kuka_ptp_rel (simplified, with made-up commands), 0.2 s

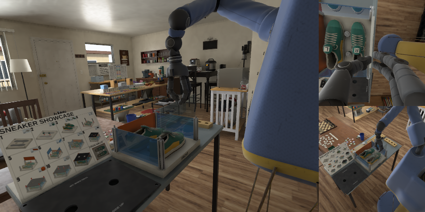R joints 125 26 -114 134 -65 23 10, 512 -72 309, -7 -5 -100, -99 -7 8, 0, tips 0 -10 176, 15 10 177, -15 10 177. Torso joints 741. Base. Camera 54 610 476, 64 -74 -23, -76 -65 -4

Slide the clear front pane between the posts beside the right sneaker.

PTP_REL {A1 -0.38, A2 -0.04, A3 -0.19, A4 -0.02, A5 0.04, A6 -0.48, A7 -0.05}
